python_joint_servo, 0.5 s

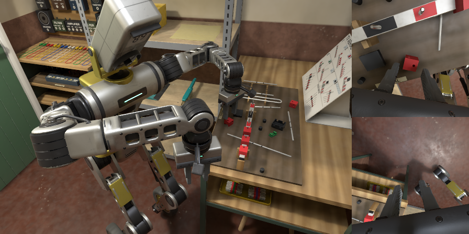R joints 116 19 -102 85 -65 89 96, 455 -50 1011, 0 0 -100, -54 -84 0, 35. L joints 124 104 -118 136 -92 99 31, 257 371 887, 0 0 -100, -6 -100 0, 44. Torso joints 336. Base. Camera 743 -359 1547, -60 52 -61, 68 73 -5
right.servo_j([2.032, 0.328, -1.784, 1.484, -1.133, 1.558, 1.674])
right.gripper.move(0.035)
left.servo_j([2.160, 1.813, -2.060, 2.381, -1.601, 1.723, 0.543])
left.gripper.move(0.044)
torso.move(0.336)
base.move(0.000, 0.000, 0.000)

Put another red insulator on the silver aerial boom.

left.servo_j([2.087, 1.814, -2.128, 2.375, -1.691, 1.616, 0.537])
